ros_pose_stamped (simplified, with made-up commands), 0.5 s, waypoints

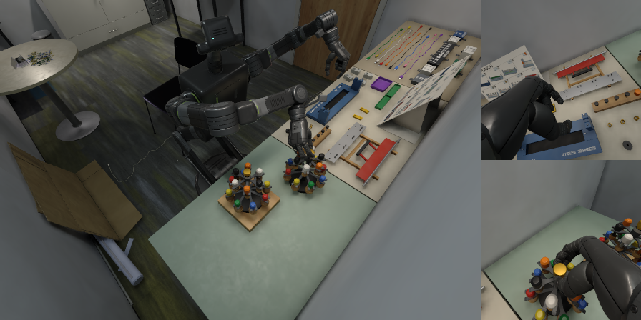R 561 7 207, 49 19 -85, 35 -94 -1, 18, tips 10 32 123, 25 62 125, 6 67 126, -10 42 56, -22 41 51. L 400 400 278, 3 -20 -98, -99 -15 0, 21, tips 15 -22 124, 15 -72 126, 6 -43 74, -10 -40 66, -21 -39 59. Base. Camera 788 -553 913, -46 40 -80, 71 70 -6
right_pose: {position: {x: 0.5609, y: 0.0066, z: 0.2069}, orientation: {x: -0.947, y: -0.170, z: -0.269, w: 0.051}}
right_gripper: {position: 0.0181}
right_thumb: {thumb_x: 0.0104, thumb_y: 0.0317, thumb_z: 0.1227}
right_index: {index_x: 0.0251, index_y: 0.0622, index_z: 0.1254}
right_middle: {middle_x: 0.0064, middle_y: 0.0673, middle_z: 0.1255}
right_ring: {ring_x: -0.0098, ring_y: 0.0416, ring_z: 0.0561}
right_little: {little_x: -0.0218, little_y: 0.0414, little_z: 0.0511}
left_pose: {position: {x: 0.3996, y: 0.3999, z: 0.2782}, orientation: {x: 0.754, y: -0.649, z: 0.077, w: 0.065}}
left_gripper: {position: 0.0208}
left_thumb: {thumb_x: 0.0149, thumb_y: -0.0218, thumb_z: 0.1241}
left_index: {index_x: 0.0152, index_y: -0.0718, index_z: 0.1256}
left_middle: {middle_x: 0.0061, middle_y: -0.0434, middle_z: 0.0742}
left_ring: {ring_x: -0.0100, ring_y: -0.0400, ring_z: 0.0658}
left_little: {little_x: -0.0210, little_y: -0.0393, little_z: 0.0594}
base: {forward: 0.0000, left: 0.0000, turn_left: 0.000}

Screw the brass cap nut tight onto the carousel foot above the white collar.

right_pose: {position: {x: 0.5597, y: 0.0036, z: 0.2067}, orientation: {x: -0.949, y: -0.162, z: -0.267, w: 0.045}}
right_gripper: {position: 0.0238}
right_thumb: {thumb_x: 0.0100, thumb_y: 0.0283, thumb_z: 0.1232}
right_index: {index_x: 0.0247, index_y: 0.0660, index_z: 0.1256}
right_middle: {middle_x: 0.0065, middle_y: 0.0705, middle_z: 0.1256}
right_ring: {ring_x: -0.0099, ring_y: 0.0414, ring_z: 0.0565}
right_little: {little_x: -0.0218, little_y: 0.0414, little_z: 0.0521}
left_pose: {position: {x: 0.3994, y: 0.3990, z: 0.2787}, orientation: {x: 0.754, y: -0.649, z: 0.077, w: 0.064}}
left_gripper: {position: 0.0204}
left_thumb: {thumb_x: 0.0150, thumb_y: -0.0221, thumb_z: 0.1241}
left_index: {index_x: 0.0151, index_y: -0.0715, index_z: 0.1256}
left_middle: {middle_x: 0.0066, middle_y: -0.0439, middle_z: 0.0743}
left_ring: {ring_x: -0.0100, ring_y: -0.0400, ring_z: 0.0657}
left_little: {little_x: -0.0215, little_y: -0.0393, little_z: 0.0588}
base: {forward: -0.0002, left: -0.0001, turn_left: 0.000}
